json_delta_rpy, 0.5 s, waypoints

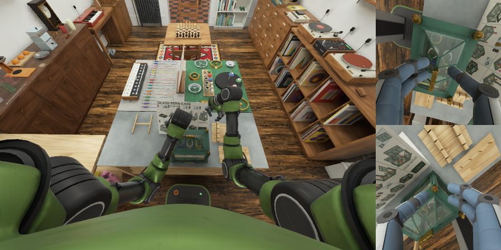R 556 -139 331, -4 -9 -99, -57 -82 10, 30, tips 0 -24 145, 12 23 147, -12 23 147. L 440 58 314, -9 0 -100, 98 17 -9, 29, tips 0 24 146, 12 -23 147, -12 -23 147. Base. Camera 102 2 986, 51 3 -86, 5 -100 0

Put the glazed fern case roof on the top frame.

{"right": {"position": {"x": -0.1, "y": 1.2, "z": 0.6}, "rotation": {"roll": -0.1, "pitch": 0.1, "yaw": 0.0}, "thumb": {"thumb_x": 0.0, "thumb_y": 0.1, "thumb_z": 0.0}, "index": {"index_x": 0.0, "index_y": 0.5, "index_z": 0.0}, "middle": {"middle_x": 0.0, "middle_y": -0.1, "middle_z": 0.1}}, "left": {"position": {"x": 3.9, "y": 130.1, "z": -9.8}, "rotation": {"roll": 0.3, "pitch": 2.0, "yaw": 20.5}, "grip": 0.24, "thumb": {"thumb_x": 0.0, "thumb_y": 0.0, "thumb_z": -0.5}, "index": {"index_x": 0.0, "index_y": -0.1, "index_z": -0.3}, "middle": {"middle_x": 0.0, "middle_y": 0.1, "middle_z": -0.4}}, "base": {"forward": 0.0, "left": 0.1, "turn_left": 0.0}}
